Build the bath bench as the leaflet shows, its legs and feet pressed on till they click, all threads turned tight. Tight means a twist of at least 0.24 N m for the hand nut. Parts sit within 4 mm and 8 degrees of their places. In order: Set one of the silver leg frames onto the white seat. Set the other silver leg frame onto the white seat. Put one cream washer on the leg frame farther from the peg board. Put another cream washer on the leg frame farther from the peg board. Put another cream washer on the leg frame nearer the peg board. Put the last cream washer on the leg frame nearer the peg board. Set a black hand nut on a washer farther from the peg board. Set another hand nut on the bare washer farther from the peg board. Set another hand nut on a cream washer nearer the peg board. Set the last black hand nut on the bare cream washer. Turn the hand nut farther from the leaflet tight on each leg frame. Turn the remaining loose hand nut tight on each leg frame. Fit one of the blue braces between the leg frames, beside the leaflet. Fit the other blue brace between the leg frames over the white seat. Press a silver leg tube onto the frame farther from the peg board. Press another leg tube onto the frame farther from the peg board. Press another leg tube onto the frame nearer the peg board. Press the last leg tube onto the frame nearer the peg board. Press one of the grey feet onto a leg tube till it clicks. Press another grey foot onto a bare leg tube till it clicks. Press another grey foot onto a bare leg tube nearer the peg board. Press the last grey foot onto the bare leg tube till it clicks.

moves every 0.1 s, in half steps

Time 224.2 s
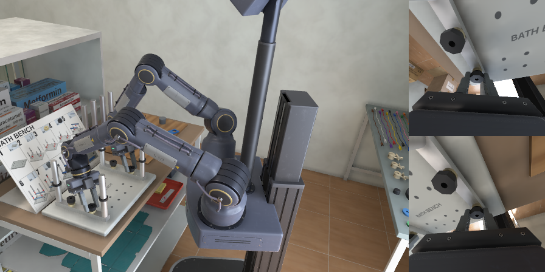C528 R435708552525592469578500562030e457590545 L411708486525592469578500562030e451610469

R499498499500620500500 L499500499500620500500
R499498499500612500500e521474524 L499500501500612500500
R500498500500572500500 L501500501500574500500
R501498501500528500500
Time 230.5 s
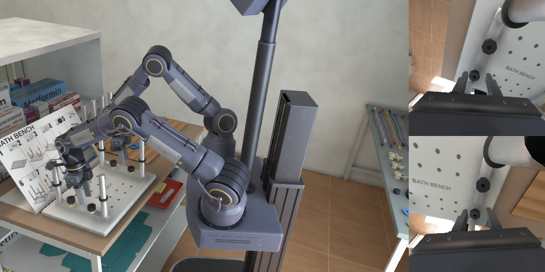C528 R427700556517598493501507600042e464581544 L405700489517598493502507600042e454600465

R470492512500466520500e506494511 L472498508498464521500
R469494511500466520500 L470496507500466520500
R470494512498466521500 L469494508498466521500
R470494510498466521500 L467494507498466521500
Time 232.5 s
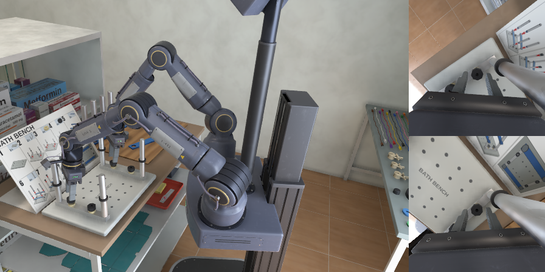C528 R413702560488599493448500585042e465580556 L389702494488599493447500585042e457601475

R501534499 L500534500
R501520499 L503522500
hold
hold
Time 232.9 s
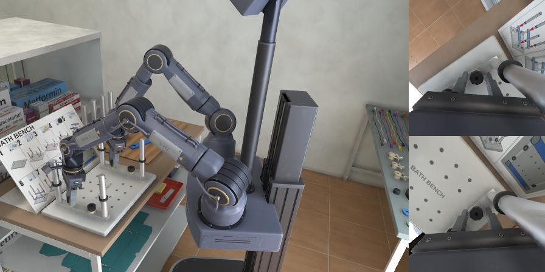C528 R413707561488599493448500585042e463583557 L389707495489599492448500585042e456604475

R503498497
R503498497500500500484 L503498497500500500484
R501498499
L501498499
hold
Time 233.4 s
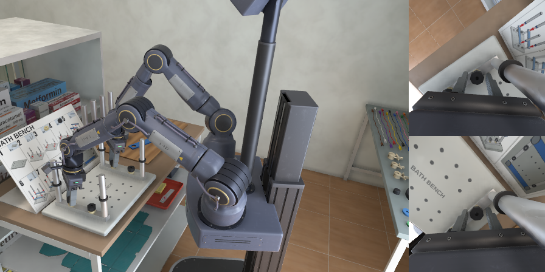C528 R413707560488599493448500585038e463583557 L389707494489599492448501585036e456604475

hold
hold
R501498499500508500500 L501498499501508501500
R501500499500550500500 L501500499501550501494
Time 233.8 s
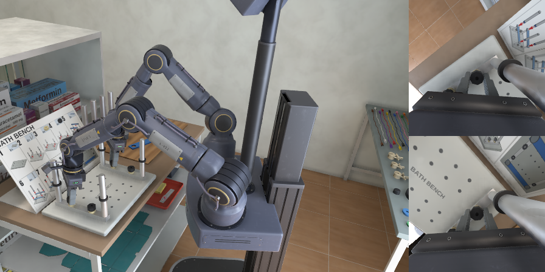C528 R413707560488599493452500588029e463583557 L389707495488599493452500588031e456603475

R501502499500596500496 L501500499500594500500
R503502500500620500500e490508407 L501500499500618500500
R503502500500626500500 L503500500500626500500
R503502500500624500500 L503500500500624500500
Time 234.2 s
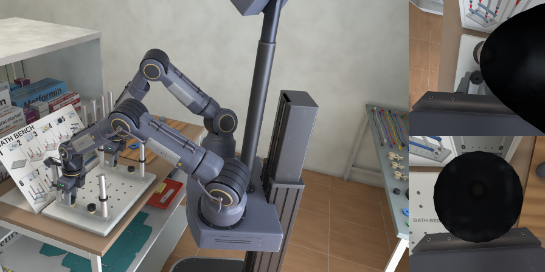C528 R413707561487599505533500594029e461584540 L389707495486599504533500594031e453602464

R503502500500624500500 L503502500499624499500
R503502500500626500500 L503500500499626499500
R503502500500616500500e491554411 L503500500500616500500
R501500499500576500500 L503500500500576500500
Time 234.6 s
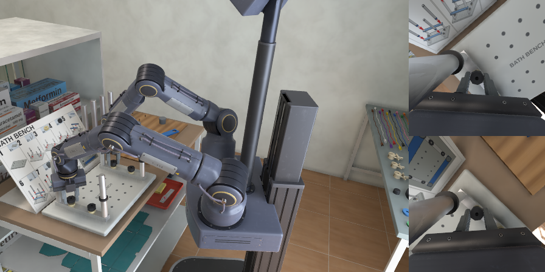C528 R413707561495599513592500539029e460592521 L389707495494599513592500539030e449607451

R501500499500532500500 L503500500500532500500
hold
hold
R501500499500496500510 L503500500500496500510
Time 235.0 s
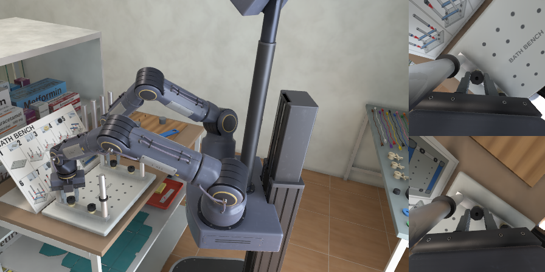C528 R413707561496599513594500533029e460594518 L389707495495599513594500534030e448608450

R501498499500486500507 L503498500500486500506
R501498499500448500500 L501498499500448500500
R501500499499406501500 L501498499500406500500
R501500499499382501500 L501498499500382500500
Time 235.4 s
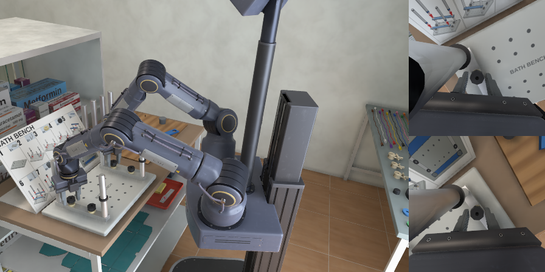C528 R413708560490599509569500572036e460590524 L389708494490599509569500572038e450605454

R501498501500376500500 L500496500500376500500
R501496499500378500500 L501498499500378500500
R501498499500378500500e503486595 L501498499500378500500
R501498499500376500500 L501498499500376503500
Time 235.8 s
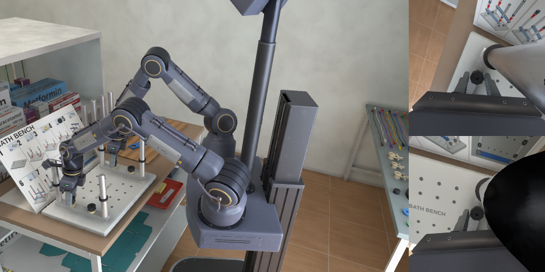C528 R413707560486599498490500599036e462583545 L389707495486599499490500599036e454602467

R501498499500386500500 L501498499499386501500
R501498499500424500500 L501498499500424500500
R501498499500470500500 L501498499500470500500
hold
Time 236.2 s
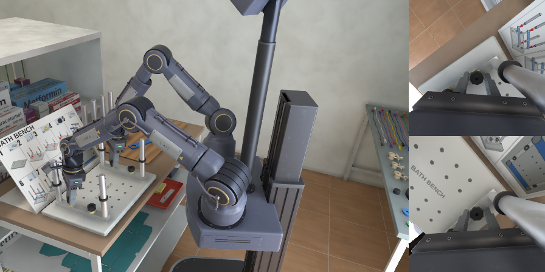C528 R413707560488599493447500585036e462583557 L389707494488599492447500585036e456604476

hold
R503498500500504500490 L504500499501504501490
R503500500500514500500 L504500499501514501500
R501500499500554500500 L501500499500552500500
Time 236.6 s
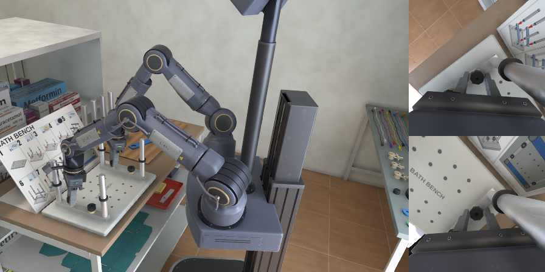C528 R413707561488599493455500589036e463583556 L390707495487599494454500589036e456603475

R501500499500596500500 L500498500499594499500
R503498497500616500500 L501498499501618499500
R503498500500624500500e491516394 L501498499501626499500
R503498500500624500500 L501498499500624500500
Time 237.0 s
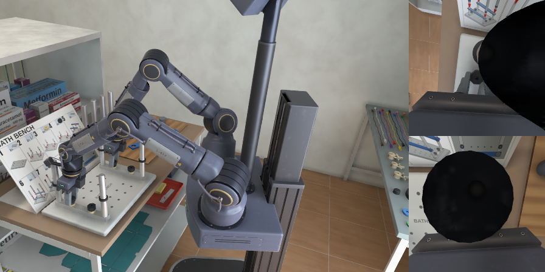C528 R413708561487599504534501594031e461584540 L389708495487599505534500594029e453602463

R503498500501622499494 L503498500500622500496
R503498500501624499500 L503498500500624500500
R501498499500614500500 L503498500500614500500
R500498500501576501500 L503498500500576500500
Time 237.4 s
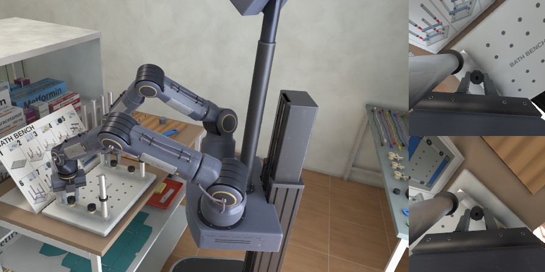C528 R413708561495599512593500538030e460593520 L389708495495599513592500538029e449607451

L503498500500530500500
hold
L503498500500500500500
R500496500500500500510 L503498500500500500510
R500496500500496500506 L503498500500498500508
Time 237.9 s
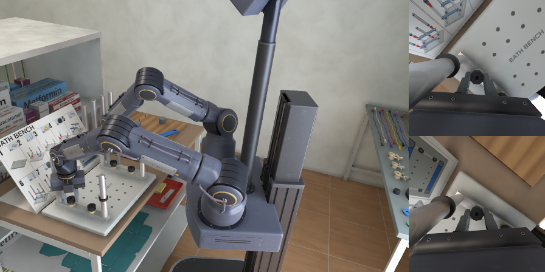C528 R413708561496599513594500533030e460594518 L389708495495599513594500533029e448608450

R500496500500486500500 L503498500500486500500
R500496500500446500500 L503498500500446500500
R501496499500404500500 L501498499500406500500
R503498500500380500500 L500498500500382500500
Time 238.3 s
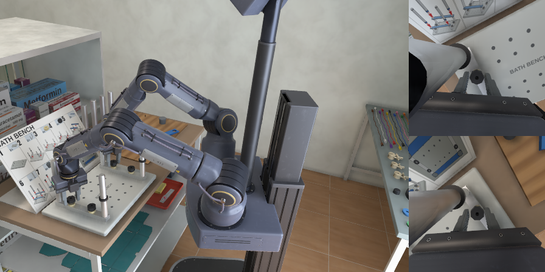C528 R413707560490599509569500572036e460590525 L390708494490599510570500572037e450605454

R503500500500376500500e505466596 L500496500500376500500
R501500499500378500500 L501498499500378500500
R501498499499376501500 L501498499499374501500
R501496499499378501500 L501498499499378501500
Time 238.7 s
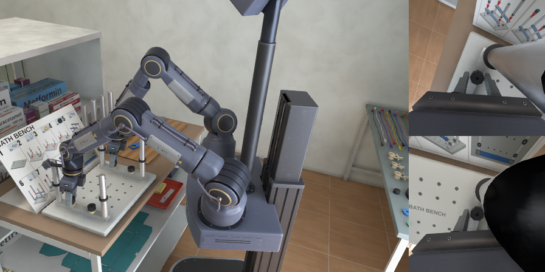C528 R413707560486599498489501599036e462584545 L389707495486599498489500599037e454602467

R503498500500384500500 L501498499500384500500
R501498499501426501500e500504542 L503498497501426501500
R503498497500472500500 L503498497500472500500
R503498497500496500500
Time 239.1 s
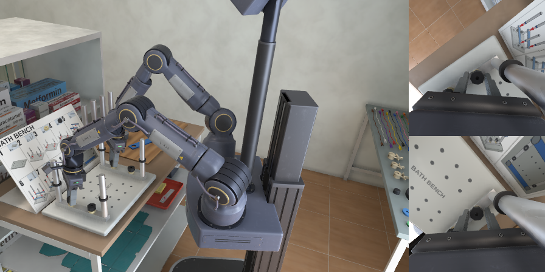C528 R413707560488599492447500585036e463583556 L389707494488599493448500585037e456603476

L501500499500500500500
hold
hold
R503498497500504500490 L501498499500504500489
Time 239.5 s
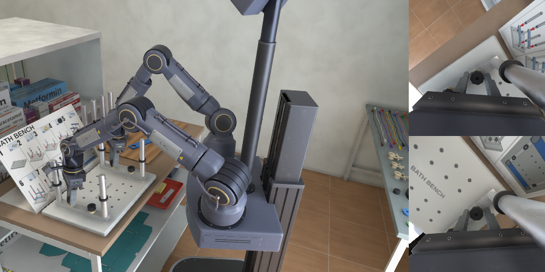C528 R413707561488599492448500585036e462583556 L389707494488599492448500585037e456603476

R503498497500514500500 L501498499500514500500
R501498499500552500500 L501498499500554500500
R501500499500594500500 L501498499500596500500
R501498499500618500500 L501498499500616500500
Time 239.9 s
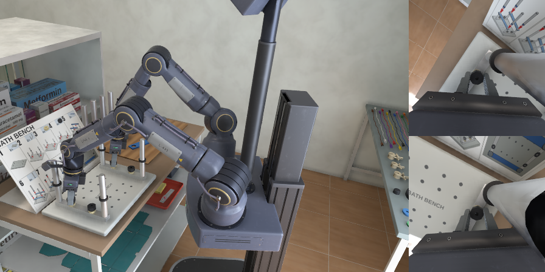C528 R413707561486599498491501600030e462583550 L389707495486599498491500600030e455602471

R501498499500624500500 L503498500500624500500
R501498499500624500494 L503498500501624499495
R501498499501624499500e491540388 L503498500501624499500
R501498501500624500500 L503498500500624500500
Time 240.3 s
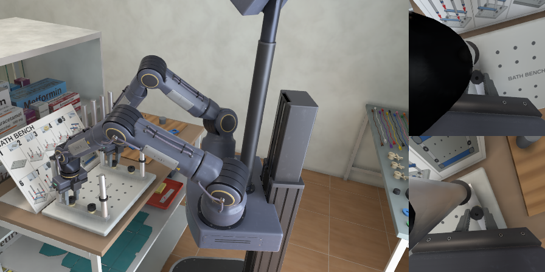C528 R413708561491599510572500570030e461588529 L389707495490599510571500570030e451604457

R500498500500614500500 L503498500500616500500
R500498500501572501500e495540443 L503498500500574500500
R500498500501530501500
hold
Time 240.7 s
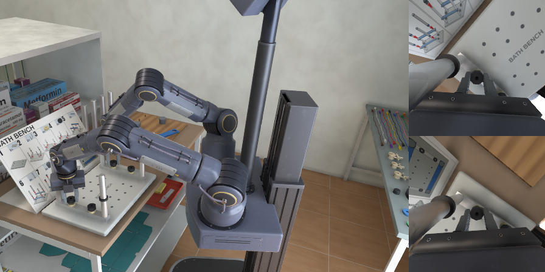C528 R413708561495599513594500533030e460595517 L389707495495599513594500533029e448608450

hold
R503498500500496500510 L503498500500498500510
R503498500500486500506 L503498500500486500508
R503498500500446500500 L503498500500446500500
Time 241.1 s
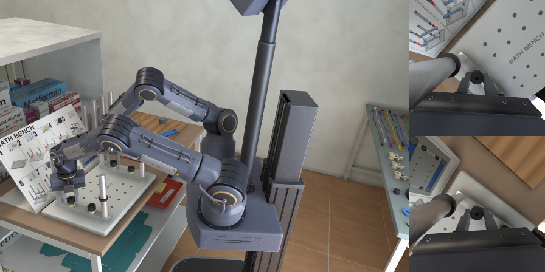C528 R413708561495599513592500540036e460594518 L389707495495599513592500540029e448608450

R501498499500404500500 L501498499500406500500
R503498500500380500500 L501498499499382501500
R500498500500378500500 L500498500499378501500
R500498500500376500500 L501498499500376500500
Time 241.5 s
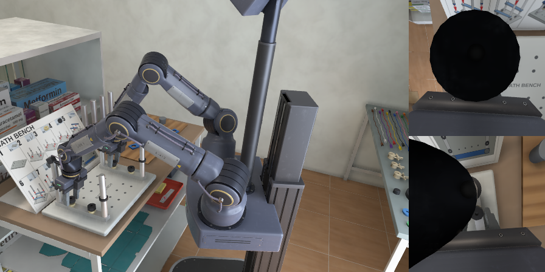C528 R413707561487599505533500594036e461586534 L389708495487599504533500594037e452602461

R501498499500378500500 L501498499501378501500
R503498497500376500500e505492593 L500498497501374501500
R501498499500386500500 L501498499500384500500
R501498499500428500500 L501498499500426500500
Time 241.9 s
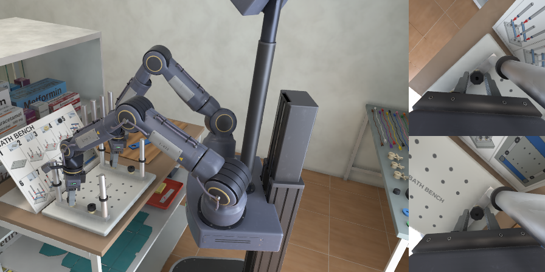C528 R413707560488599494453500588036e462583553 L389707495488599494453500588037e456603474

R501498499499470501500
hold
R501498499500500500500 L503498497500500500500
hold
